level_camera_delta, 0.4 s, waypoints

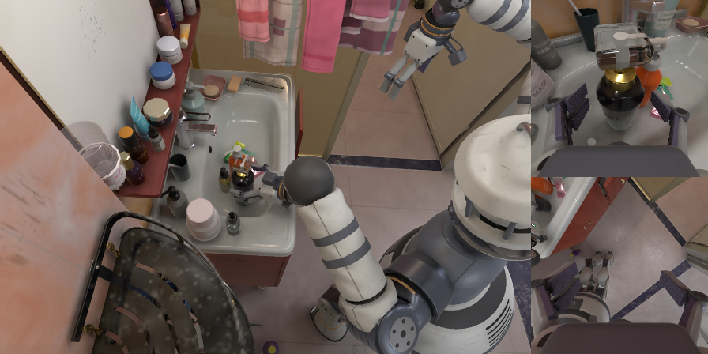R 366 571 584, 0 100 0, 77 0 64, 120. L -26 866 457, -73 52 44, 51 0 86, 98. Camera 897, 4 88 48, 100 -4 0

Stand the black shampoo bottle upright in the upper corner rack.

R500499500 L486504508503501504464
